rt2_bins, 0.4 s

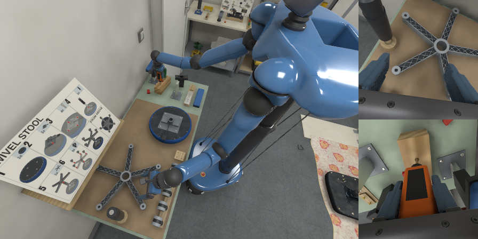R 646 -382 178, -5 -21 -98, 97 -23 0, 46. L 470 513 260, 63 13 -77, 21 -98 0, 94. Base. Camera 310 678 1129, 7 -57 -82, -97 -22 7

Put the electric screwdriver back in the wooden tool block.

0 128 128 117 128 128 128 156 128 128 128 128 128 128 0 128 128 128
